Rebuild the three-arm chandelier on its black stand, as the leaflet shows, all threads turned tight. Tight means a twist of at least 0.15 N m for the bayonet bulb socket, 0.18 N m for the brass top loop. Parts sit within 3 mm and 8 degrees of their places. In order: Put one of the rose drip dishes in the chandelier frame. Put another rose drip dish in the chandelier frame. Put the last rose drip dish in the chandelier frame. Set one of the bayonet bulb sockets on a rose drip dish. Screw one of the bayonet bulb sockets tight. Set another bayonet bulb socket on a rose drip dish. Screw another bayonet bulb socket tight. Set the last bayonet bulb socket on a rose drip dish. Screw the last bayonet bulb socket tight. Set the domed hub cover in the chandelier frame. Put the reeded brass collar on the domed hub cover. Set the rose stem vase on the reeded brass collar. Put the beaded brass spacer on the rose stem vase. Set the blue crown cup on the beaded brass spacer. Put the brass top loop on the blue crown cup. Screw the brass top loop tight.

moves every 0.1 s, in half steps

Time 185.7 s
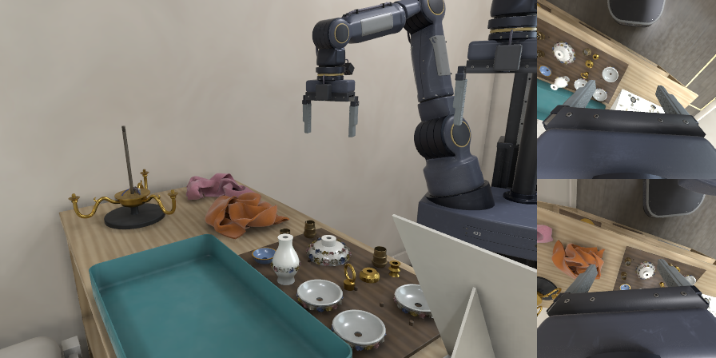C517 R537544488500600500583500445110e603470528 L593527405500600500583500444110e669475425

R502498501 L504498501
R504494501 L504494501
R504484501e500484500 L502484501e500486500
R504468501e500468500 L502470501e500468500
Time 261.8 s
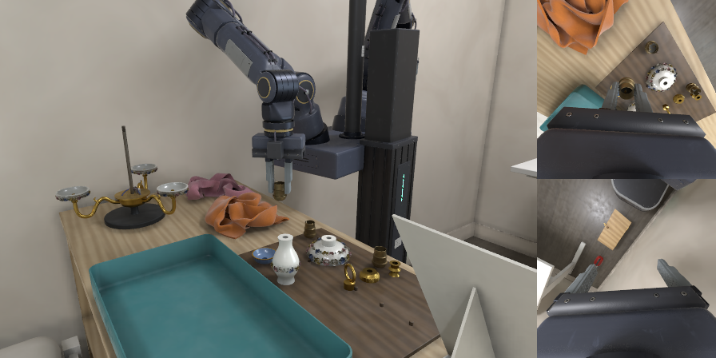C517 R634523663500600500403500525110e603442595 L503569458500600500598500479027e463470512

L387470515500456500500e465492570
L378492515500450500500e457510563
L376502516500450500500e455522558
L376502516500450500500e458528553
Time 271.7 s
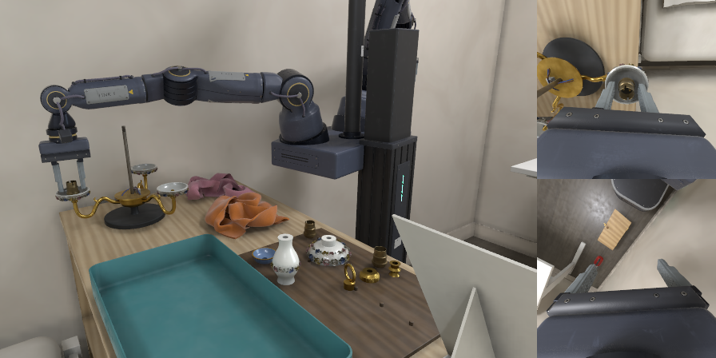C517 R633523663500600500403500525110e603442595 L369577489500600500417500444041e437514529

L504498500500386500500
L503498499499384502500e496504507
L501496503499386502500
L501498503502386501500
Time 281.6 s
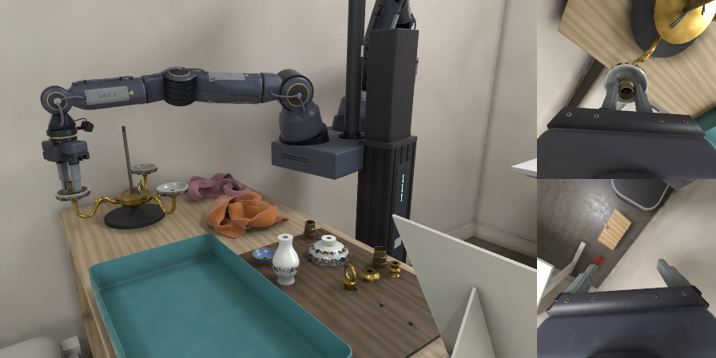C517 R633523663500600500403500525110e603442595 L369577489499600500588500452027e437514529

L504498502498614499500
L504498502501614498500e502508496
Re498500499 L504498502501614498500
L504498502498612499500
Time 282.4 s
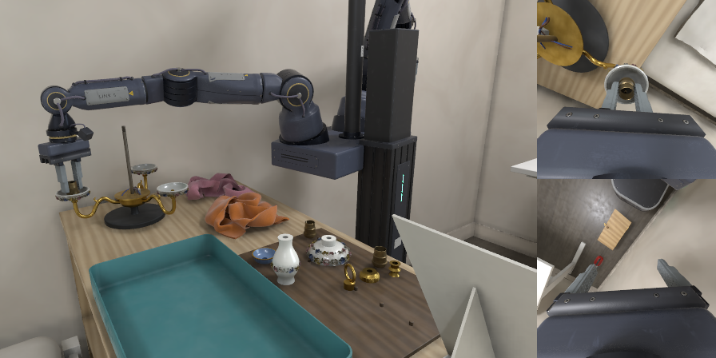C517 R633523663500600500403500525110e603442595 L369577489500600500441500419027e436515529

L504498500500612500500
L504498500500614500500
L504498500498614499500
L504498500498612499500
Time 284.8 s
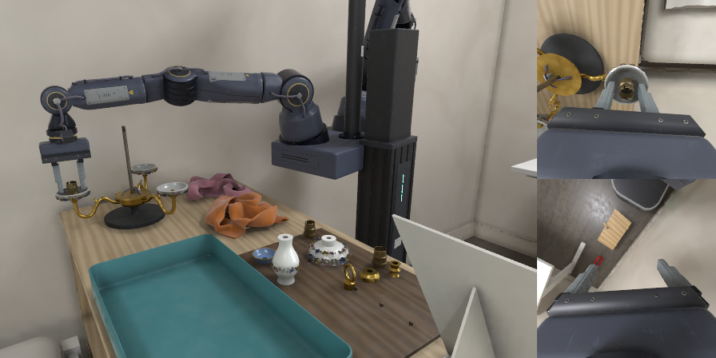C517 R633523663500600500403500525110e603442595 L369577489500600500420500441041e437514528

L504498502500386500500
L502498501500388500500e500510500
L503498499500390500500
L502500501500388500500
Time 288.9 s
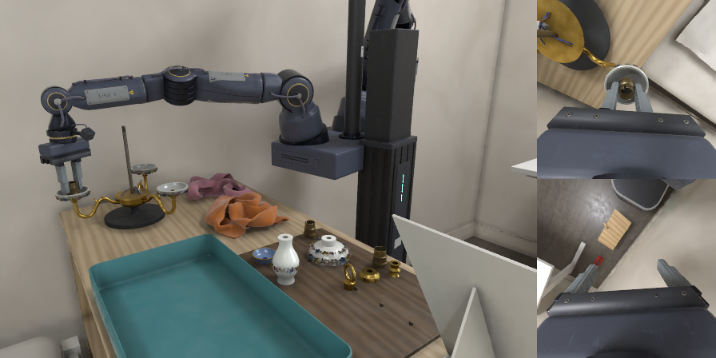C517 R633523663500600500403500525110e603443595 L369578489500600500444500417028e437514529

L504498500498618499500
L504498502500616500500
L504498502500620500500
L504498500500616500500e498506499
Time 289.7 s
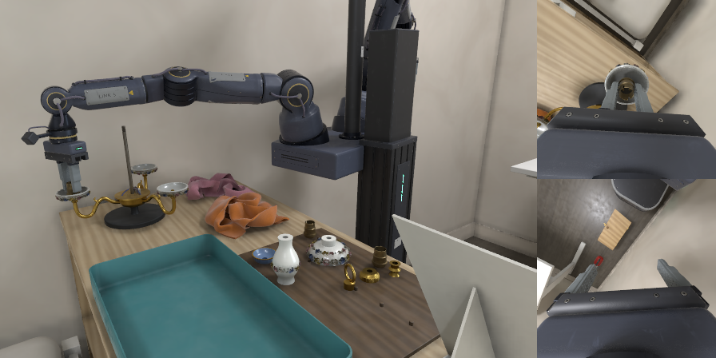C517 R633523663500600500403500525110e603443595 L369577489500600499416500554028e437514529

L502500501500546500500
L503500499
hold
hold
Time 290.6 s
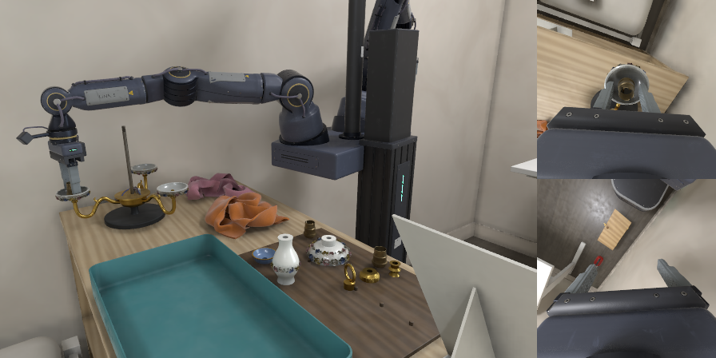C517 R633523663500600500403500525110e603443595 L369578489500600500428500570045e437514528

hold
hold
hold
L503480499
L504460500500498500500
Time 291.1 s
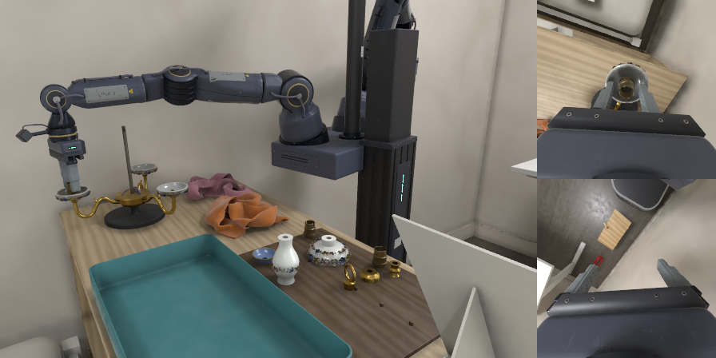C517 R633523663500600500403500525110e603443595 L369575489500600500428500569045e437513528

L516448495502488501500
L531446487502474501500
L558460473500450500500e500444554
L581476464498428499500
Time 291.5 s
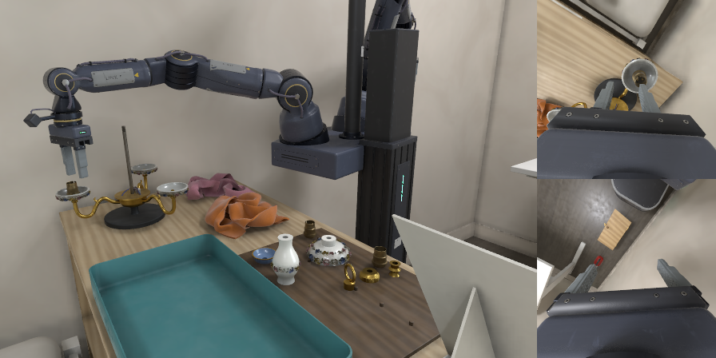C517 R633523663500600500403500525110e603443595 L378566485500600500412500547045e437503535

L587484461500424500500
L581488463500430500500
L559490472498448499500
L539492481499466497500e503494508
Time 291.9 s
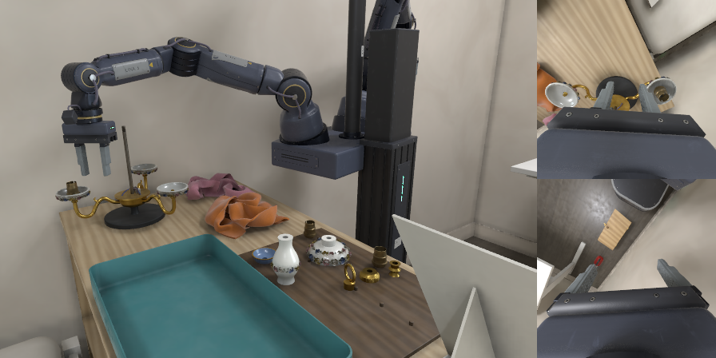C517 R633523663500600500403500525110e603443595 L393564478499600500400499503045e438494541

L521496490501482498500e501502503
L508498497500494500500
hold
hold
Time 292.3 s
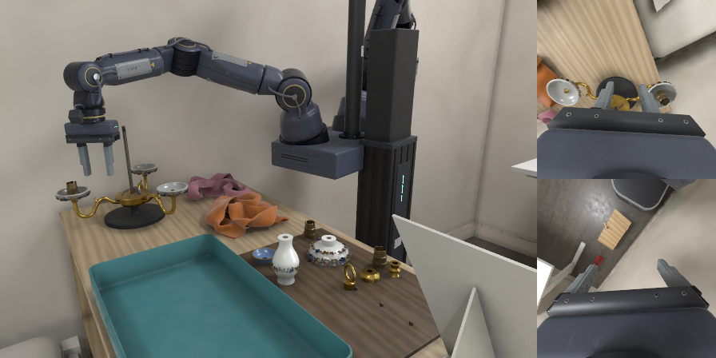C517 R633523663500600500403500525110e603443595 L394564477500600500400500498045e438494541

B499500501
B492500511
B479499528
B465498544
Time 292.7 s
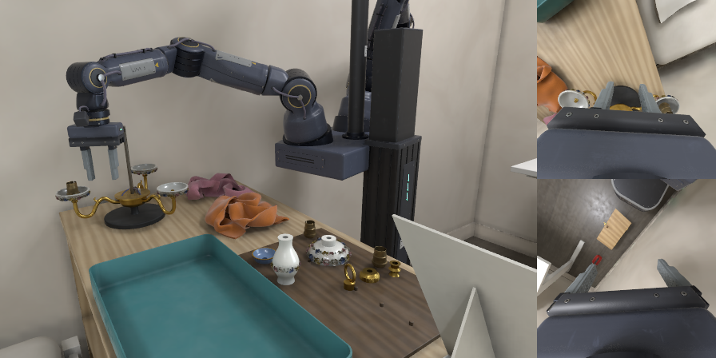C517 R632523663500600500402500520110e606442593 L404564464500600499400500493045e442494534

B457498554
L505498499 B455498557
B462498549
B472498537
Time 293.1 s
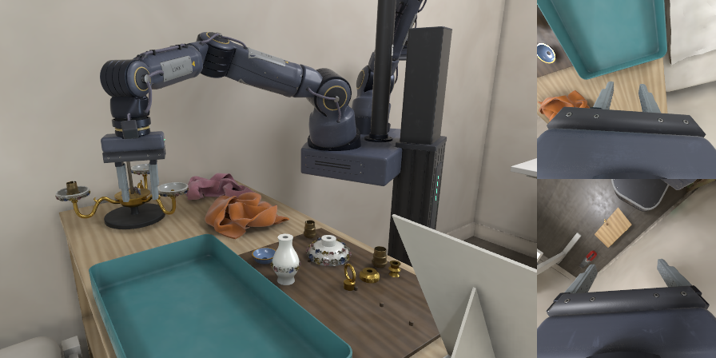C517 R633523661500600500400500504110e617442588 L439564428499600500403499477045e465494503

B486499519
hold
hold
hold
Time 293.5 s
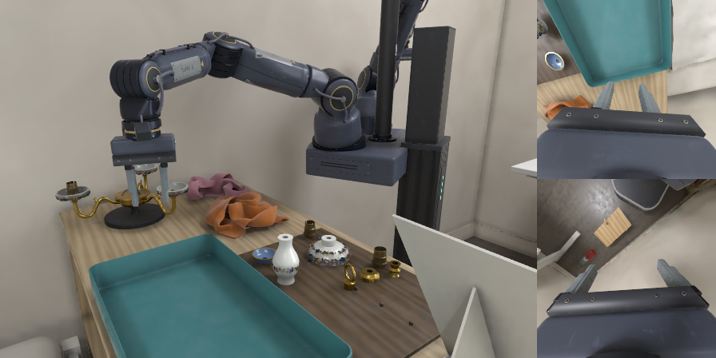C517 R632523661500600500400500502110e619442588 L442564425500600500403500475045e470494498

hold
hold
hold
hold
hold
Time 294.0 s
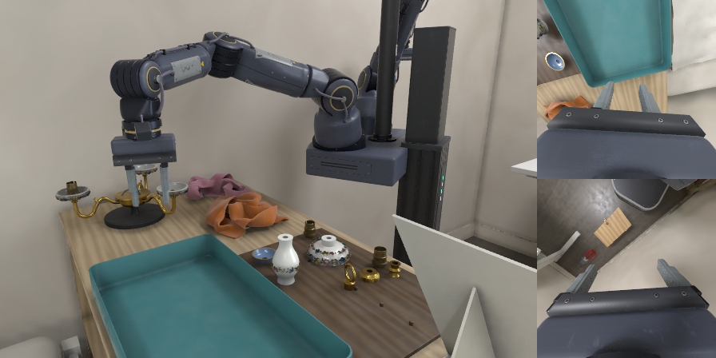C517 R632523661500600500400500502110e619443588 L442564425500600500403500475045e470494498

Le512478492
Le521462484
Le523462482
Le524464481
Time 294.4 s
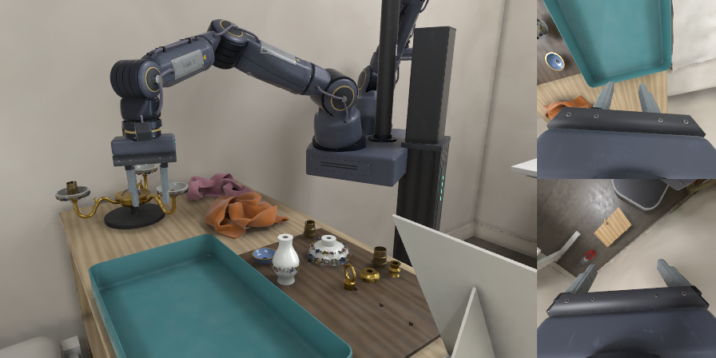C517 R632523661500600500400500502110e619443588 L442564425500600500403500475045e473488495

Le524468481
Le525472479
Le526474478
Le526476475
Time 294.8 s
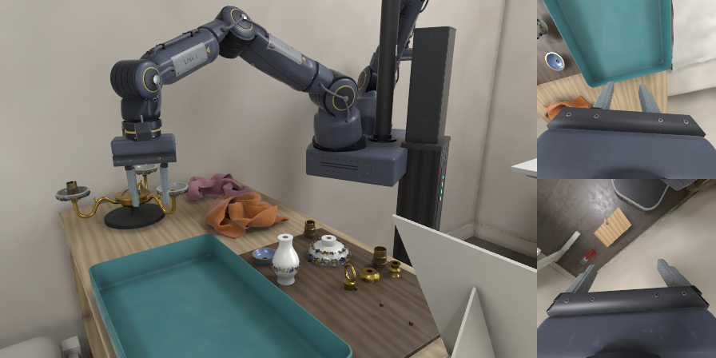C517 R632523661500600500400500502110e619443588 L442564425500600500403500475045e479482491

Le526478475
Le524482478
hold
hold
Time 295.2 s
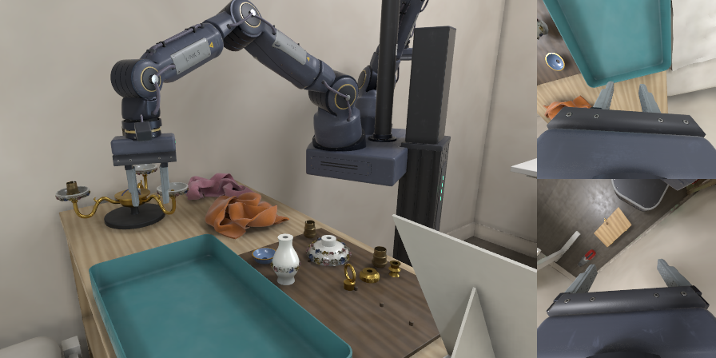C517 R632523661500600500400500502110e619442588 L442564425500600500403500475045e483479487

hold
L522498514500492500500
L546498526500482500500
L572498539500470500500
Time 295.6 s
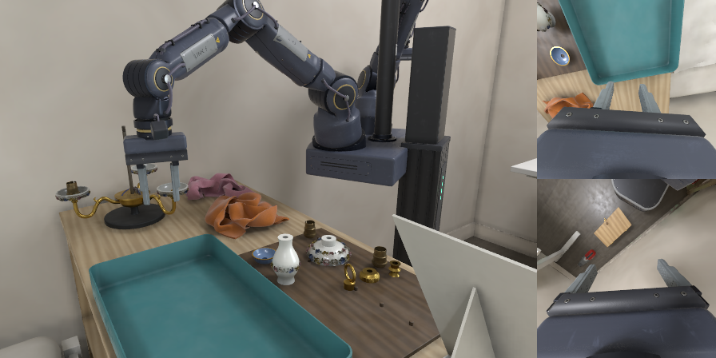C517 R632523661500600500400500502110e619442588 L449564429500600500406500466045e485474489

L592500549500460500500
L606500555500454500500
L610498558501452498500
L609498560501454498500
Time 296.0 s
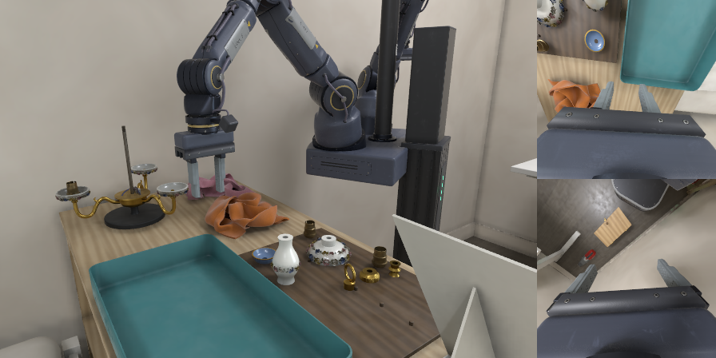C517 R632523661500600500400500502110e619442588 L471564441500600500422499437045e495459496

L609500560501454498500
L609500557501454498500
L610500558501452498500
L612500560500452500500
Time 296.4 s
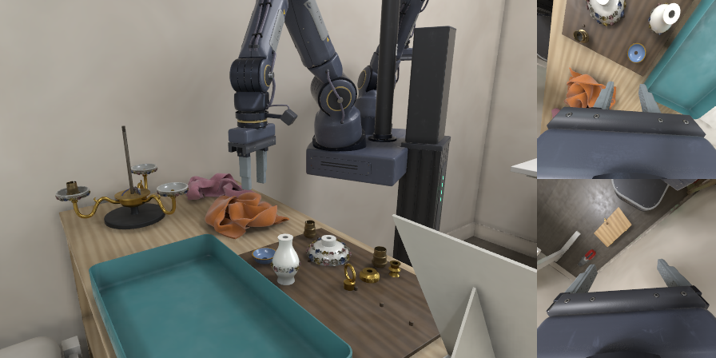C517 R632523661500600500400500502110e619442588 L494565453499600500449500414045e510448501

L609502557500454500500
L609510557501454498500
L601522554501456498500
L576542543501466498500
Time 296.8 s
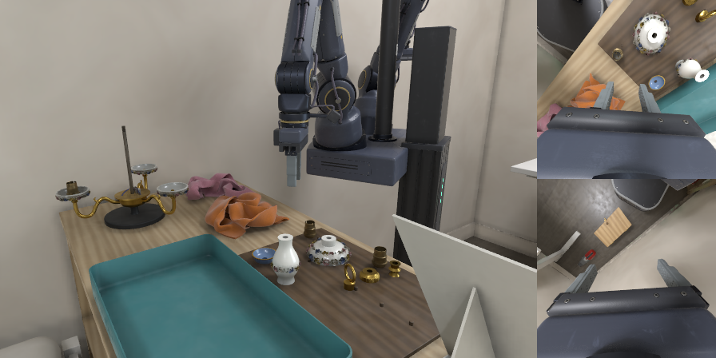C517 R633523661500600500400500502110e619442588 L516568465499600500480500402045e527441502

L555560531501476498500
L533574517500486497500
L516580506498494499500
L509572502500496500500
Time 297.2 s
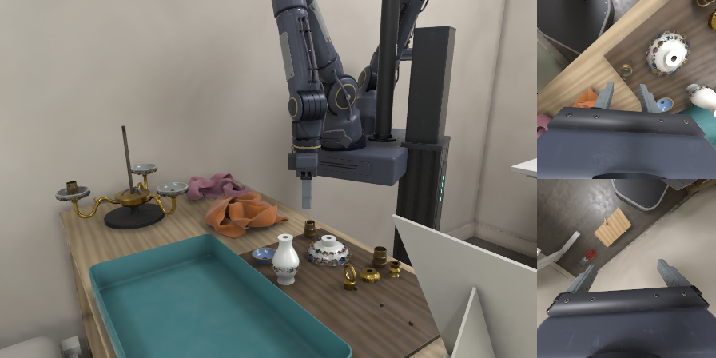C517 R632523661500600500400500502110e619442588 L522584469500600500489500401045e510450494

L504552501
L500528500
hold
L499500502
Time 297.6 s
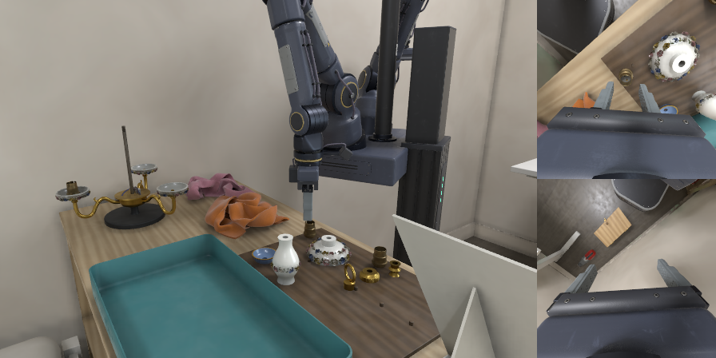C517 R632523661500600500400500502110e619442588 L522590469500600500490500401045e508456486

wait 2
L500498500
hold
L502502501
L507512504
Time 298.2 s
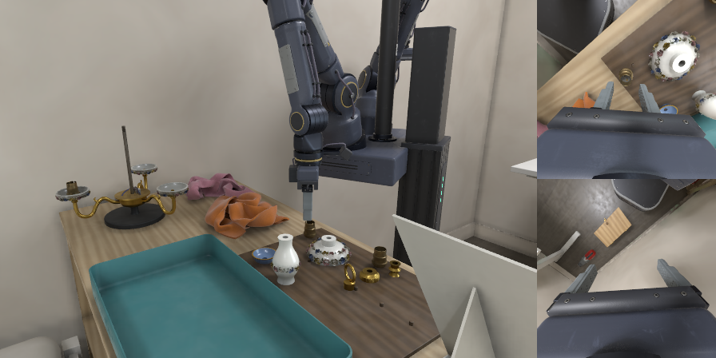C517 R632523661500600500400500502110e619442588 L523590469500600500490500401045e508456486

L512518505
hold
hold
hold
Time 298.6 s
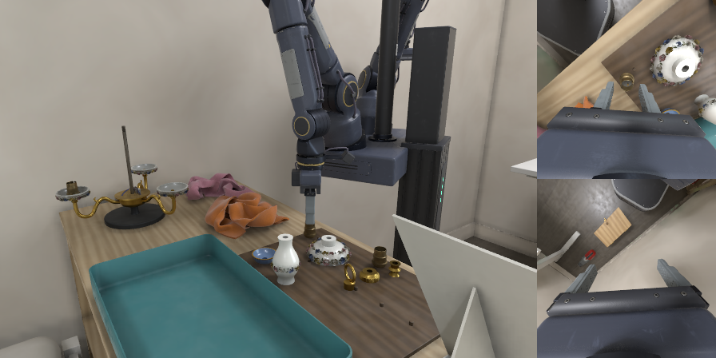C517 R632523661500600500400500502110e619442588 L524592469500600500490500401045e508458483

hold
L500500500
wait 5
L497500500
hold
hold
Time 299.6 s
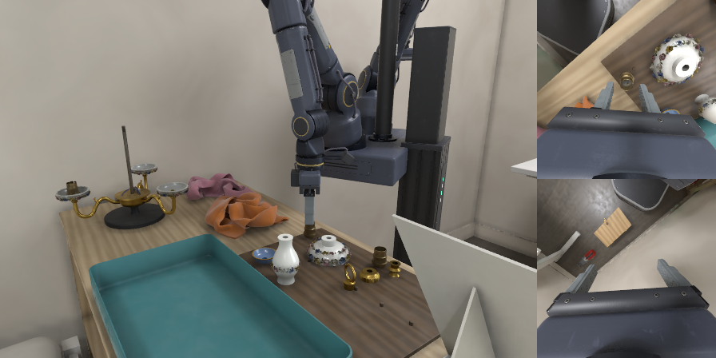C517 R632523661500600500400500502110e619442588 L524593469500600500490500401045e508459482

hold
L502514501
L502530501
L500534500
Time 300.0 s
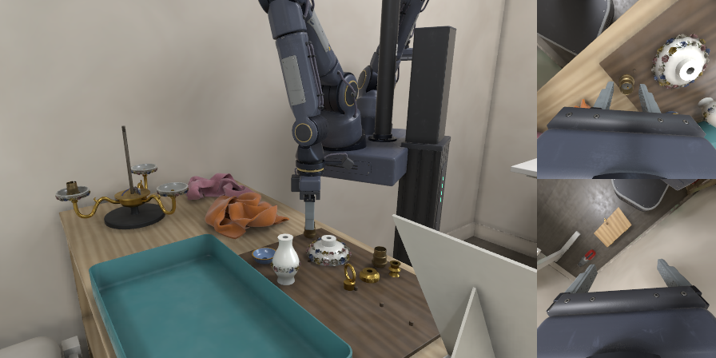C517 R632523661500600500400500502110e619442588 L524597469500600500490500401045e508461479

L499528502
L499516502
hold
hold
